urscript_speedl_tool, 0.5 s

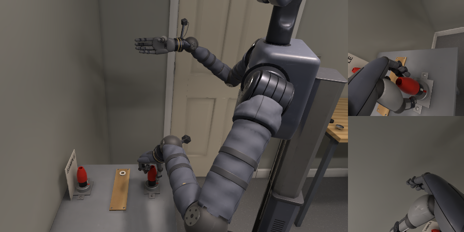R -97 224 1079, -52 -17 -84, -85 20 49, 96, tips 15 -12 123, 21 106 124, 4 106 125, -13 107 122, -28 104 102. L -44 663 745, 0 100 1, 72 0 -70, 45, tips 15 -17 124, 24 -77 126, 6 -76 125, -10 -40 66, -21 -39 60. Base. Camera 741, 3 47 88, 100 -6 0

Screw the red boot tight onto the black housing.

speedl(in_tool([0.000, 0.000, 0.000, 0.00, 0.00, 0.00]), a=5) # right
rq_move(0) # right
set_thumb([0.000, 0.000, 0.000]) # right
set_index([0.000, 0.000, 0.000]) # right
set_middle([0.000, 0.000, 0.000]) # right
set_ring([0.000, 0.000, 0.000]) # right
set_little([0.000, 0.000, 0.000]) # right
speedl(in_tool([0.000, 0.001, 0.000, 0.00, 0.00, -2.07]), a=5) # left
rq_move(135) # left
set_thumb([0.000, 0.000, 0.000]) # left
set_index([0.000, 0.000, 0.000]) # left
set_middle([0.000, 0.000, 0.000]) # left
set_ring([0.000, 0.000, 0.000]) # left
set_little([0.000, 0.000, 0.000]) # left
set_base([0.000, 0.000, 0.000])
